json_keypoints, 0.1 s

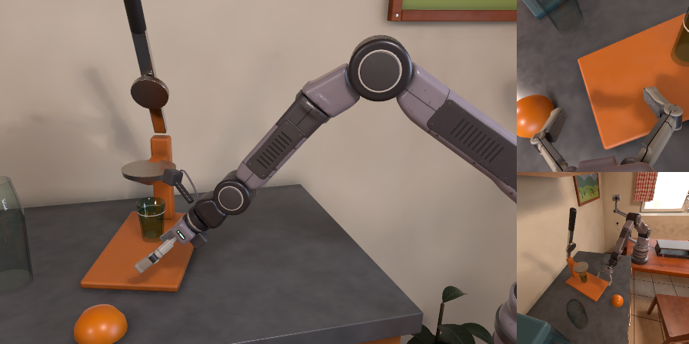R 613 204 59, 72 23 -65, 31 -95 0, 92. Camera 78 765 478, 47 -82 -33, -86 -50 1
{"arm": {"points": [526.3, 176.1, 137.2, 596.0, 257.6, 59.6, 630.2, 151.0, 59.0]}}

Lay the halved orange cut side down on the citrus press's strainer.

{"arm": {"points": [513.5, 220.6, 144.2, 572.4, 306.7, 62.6, 615.9, 203.5, 61.9]}}
